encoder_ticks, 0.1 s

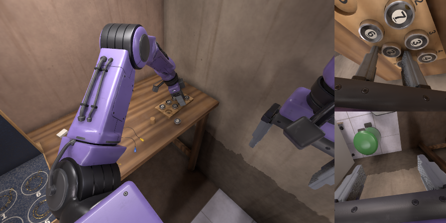R joints 125 16 96 95 82 126 -140, 358 26 1124, 0 0 -100, 0 100 0, 94. L joints 133 27 -19 78 44 -54 -80, 575 467 850, 31 -28 -91, 66 75 0, 43. Torso joints 668. Camera 105 60 1386, 47 52 -71, 74 -67 0
3474,2225,3138,3125,2975,3481,455,94,3558,2355,1829,2934,2552,1430,1134,43,668

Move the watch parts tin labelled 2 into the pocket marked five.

3474,2225,3138,3124,2975,3482,455,94,3558,2356,1830,2934,2550,1427,1131,30,668
